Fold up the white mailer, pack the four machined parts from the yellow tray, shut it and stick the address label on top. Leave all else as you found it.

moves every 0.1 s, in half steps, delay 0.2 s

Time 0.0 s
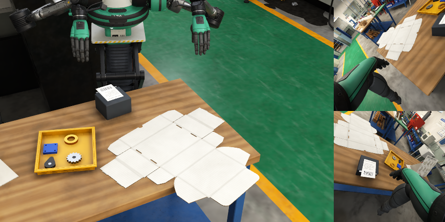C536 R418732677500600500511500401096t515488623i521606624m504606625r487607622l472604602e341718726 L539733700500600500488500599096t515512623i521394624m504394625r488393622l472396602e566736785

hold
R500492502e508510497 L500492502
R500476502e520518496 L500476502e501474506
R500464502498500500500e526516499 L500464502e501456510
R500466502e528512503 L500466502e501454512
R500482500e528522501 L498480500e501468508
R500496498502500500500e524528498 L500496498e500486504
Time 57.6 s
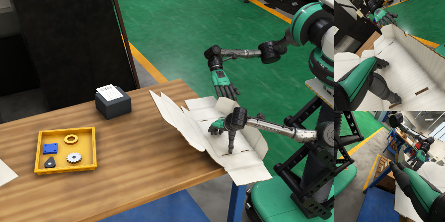C536 R572785668506598483529482406030t556603574i527643596m504653602r484644598l461623585e632757732 L563781589497600502529503404096t516512623i521395624m504393625r487393621l472397603e649746555

R440488480506500501500r499501499
R470494457506498497500m498501499
R501500432503496492500 Lt499495502m501499502
R514502420503494490500
R516504422503494490500m499501499
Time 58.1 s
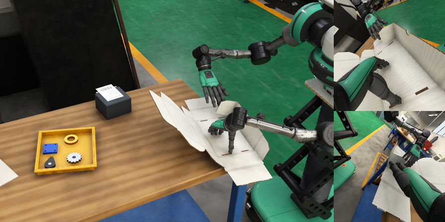C536 R558781660507599488530486406029t556603574i527643596m505653602r482644597l460622585e617754723 L563781589498600502529503404096t516512622i521395624m504393625r487393621l472397603e649745555

R521512444503490488500m499501499 Lt499496501m501499501
R523518470503488486500i500501500
R522520484502486484500m501500500
R517518488503488486500i500500501 Lt498496501
R502506504500498496500m501499501
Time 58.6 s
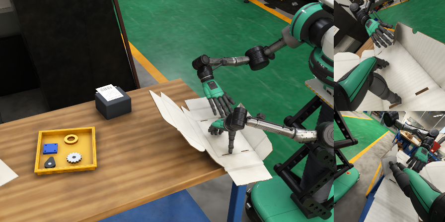C536 R565784645519598492536485408030t556603574i526644596m503654601r482645597l460622585e613755712 L563781589497600502529503404096t516512623i521395624m504393625r487393621l472397603e649746555

R484492522499510506500i501500500
R473484533499516512500i501501499
R473484531499516514500
R482492520i501501499
hold
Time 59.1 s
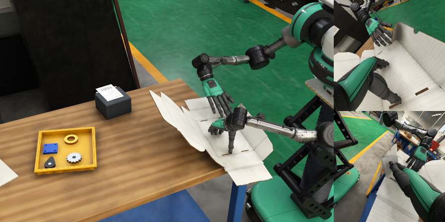C536 R563782649517598491532486406030t556603574i527645596m505653602r482645597l460622585e613755714 L563781589497600503529503404096t515512623i521395624m504394625r487393621l472397603e649746555

R496502500500500500500i500500499
hold
hold
Ri500501498
Ri500501498
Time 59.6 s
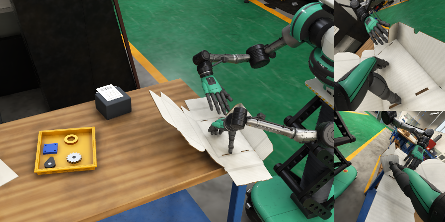C536 R562782651514598490530486406030t556603574i527643598m504653602r482645597l460622585e614755716 L563781589497600503529503404096t515512623i521395624m504394625r487393621l472397603e649746555

Ri500501498
Ri500502497 Lm502499500
hold
Ri500503497
Lt498495501
Ri500503497
Ri500502497 Lm502499502
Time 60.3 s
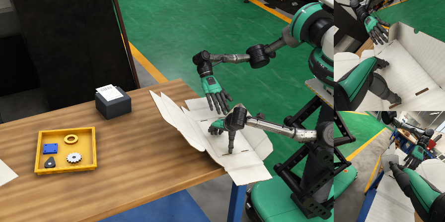C536 R562782651514598490530486406029t556603574i527643598m504653602r482645597l460622585e614755716 L563782589498600502529503404096t515512623i521395624m504394624r487393621l472397603e649746555

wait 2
Ri500501498
Ri500501498
Ri500501498
Rm500501499
Lm501500502
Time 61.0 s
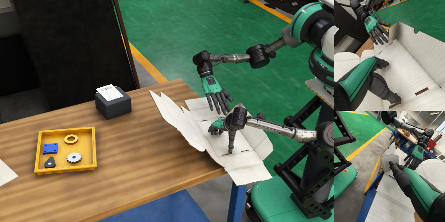C536 R562782651514598490530486406029t556603574i526642599m504653602r482645597l460622585e614755716 L563781589498600502529503404096t515512623i521395624m504393625r487393621l472397603e649746555

hold
Lt497496501
hold
Lt497496500
hold
Rm500499500
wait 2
Lm502501501
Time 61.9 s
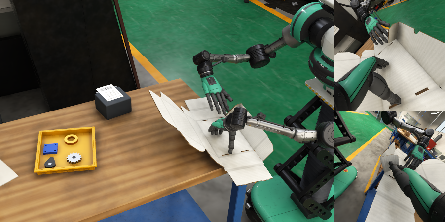C536 R562782651514599490530486406029t556603574i526641600m504654602r482645597l460622585e614755716 L563781589497600502529503404096t515512622i521395624m504393626r487393621l472397603e649746555

Rm500500501 Lt498495501
hold
Rm500499502
Rm500500501
hold
Rm500500499
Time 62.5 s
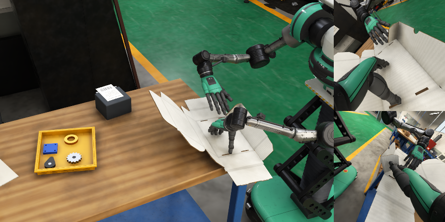C536 R562782651514598490530486406029t556603574i526641600m504653602r482645597l460622585e614755716 L563781589497600502529503404096t515512622i521395624m504393625r487393621l472397603e649746555

Rm500498502
R494500519500506502500m500500499 Lm501501501
R486494558499518506500m501500500
R479494591499528508500m501502497
R478494601499530508500m503502498e546498560 Lt497495501m501502501
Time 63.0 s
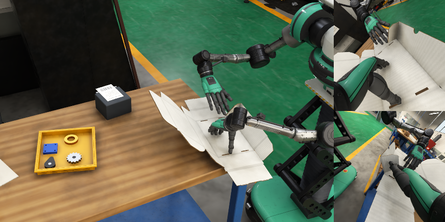C536 R562781652513599489529486405028t556603574i526641600m503652605r482645597l460622585e615755718 L563781589498600502529503404096t515512622i521395624m504393625r487393621l472397603e649746555

R472496585501530508500m503502497
R464498558501532508500
R459502532501534506500m500502497 Lt498495501
R453506511500536502500m499502498
R449508495502536500500m499503496 Lm502502502
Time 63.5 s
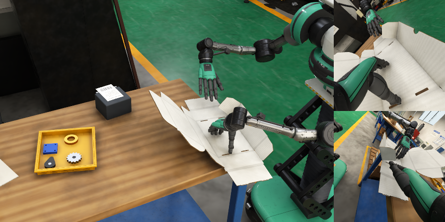C536 R555779673502599486502486401028t556603574i526641600m505652604r482645597l460622585e625754731 L563781589498600502529503404096t515513622i521395624m504393625r487393621l472397603e649745555

R448510485502536500500m500502497
R444514479500534500500m500502498
R437520476500534500500m500499500
R431532473500528500500m500499501
R425548471500514502500 Lm502502503
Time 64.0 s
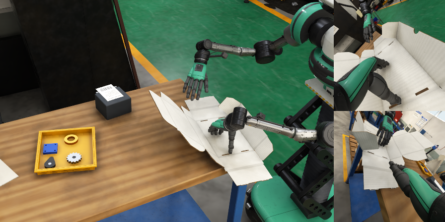C536 R542781673496599487470486406029t556603574i526641600m504654601r482645597l460622585e624755728 L563781589498600502529503404096t515512622i521395624m504393625r487393621l472397603e649745555

R440546460500502502500
R476526438500494502500
R508498441500486502500l501500501
R520468476500474502500
R518458500500468500500
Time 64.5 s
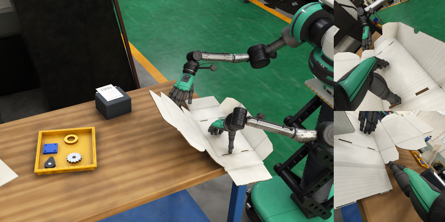C536 R528790662495599487460486409029t556603574i526641600m504653602r482645597l460622585e615755716 L563781589497600503529503404096t515512622i521395624m505394626r487393621l472397603e649745555

R510466501500470500500i502503496 Lm501502501
R503476494500474498500
R501480490500476498500i502503495
R505484487500478500500i502504494
R511488487500478500500i502504493
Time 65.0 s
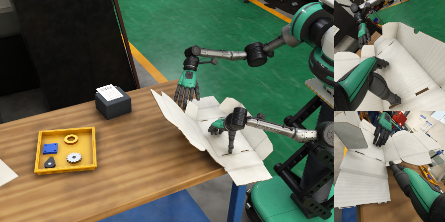C536 R532781659497599487483486402029t556603574i526641601m504653602r482645597l461623586e611751715 L563781589497600502529503404096t515512622i521395624m504394626r487393621l472397603e649745555

R517492484500476498500i502504493
R518494482500476498500i502504493
R518496474497482506500i502504493 Lm501502501
R517500452494490521500i500502496
R516506442491500527500i499500499
